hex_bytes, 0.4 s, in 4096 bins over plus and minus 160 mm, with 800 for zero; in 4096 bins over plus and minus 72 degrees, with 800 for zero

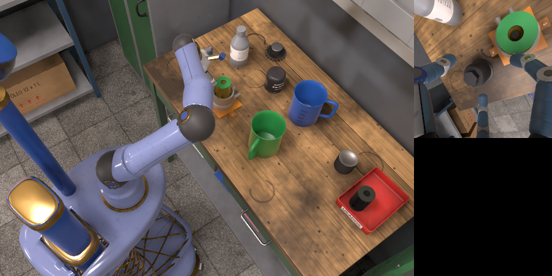R -10 1142 937, 25 90 36, -42 43 -80, 90, tips 0 -53 146, 46 27 147, -46 27 147. Base. Camera 2178, 0 87 49, 100 0 0

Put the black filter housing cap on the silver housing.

63577590D65D7BA7575DE800800800800800800800800800800800800
